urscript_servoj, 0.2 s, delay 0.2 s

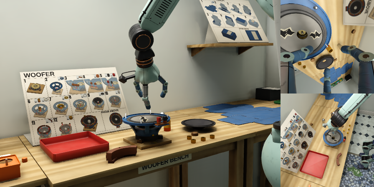R joints -24 29 107 -51 41 114, 503 101 157, 31 -37 -88, 56 -68 48, 78, tips 0 -47 146, 41 23 146, -41 23 146. Torso joints 280. Base. Camera -349 746 321, 81 -57 -14, -58 -82 -3
servoj([-0.4123, 0.4999, 1.8646, -0.8880, 0.7099, 1.9928])
rq_move(115)
set_thumb([0.000, -0.047, 0.146])
set_index([0.041, 0.023, 0.146])
set_middle([-0.041, 0.023, 0.146])
set_torso([0.280])
set_base([0.000, 0.000, 0.0000])

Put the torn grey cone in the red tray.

servoj([-0.4629, 0.5767, 1.8811, -1.0218, 0.6913, 2.1618])
rq_move(114)
set_thumb([0.000, -0.048, 0.146])
set_index([0.041, 0.024, 0.146])
